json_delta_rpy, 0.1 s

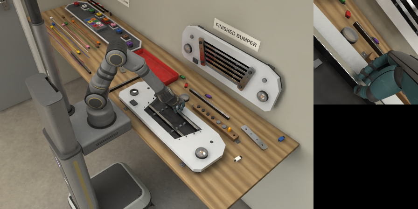R 420 -180 65, 0 0 -100, 100 5 0, 7, tips 13 27 104, 20 48 105, 4 46 105. Base. Camera -327 -948 1162, 44 56 -70, 78 -62 0

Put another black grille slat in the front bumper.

{"arm": {"position": {"x": 0.3, "y": 0.1, "z": -2.3}, "grip": 0.00}}
